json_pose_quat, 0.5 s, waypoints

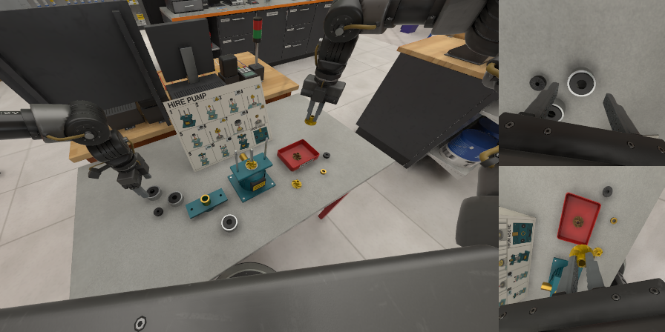R 583 -279 256, 0 0 -100, -59 -81 0, 14. L 484 337 73, 0 1 -100, 99 15 0, 74. Base. Head -6 53. Camera 125 -9 607, 60 -7 -79, -11 -99 0
{"right": {"position": [0.583, -0.279, 0.256], "rotation": [0.001, -0.950, 0.312, 0.001], "gripper": 0.014}, "left": {"position": [0.484, 0.337, 0.073], "rotation": [0.002, -0.654, -0.757, -0.002], "gripper": 0.074}, "base": [0.000, 0.000, 0.000], "head": [-0.112, 0.918]}

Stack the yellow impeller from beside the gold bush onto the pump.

{"right": {"position": [0.582, -0.279, 0.256], "rotation": [0.001, -0.950, 0.312, 0.000], "gripper": 0.007}, "left": {"position": [0.484, 0.338, 0.042], "rotation": [-0.002, -0.652, -0.758, -0.003]}}
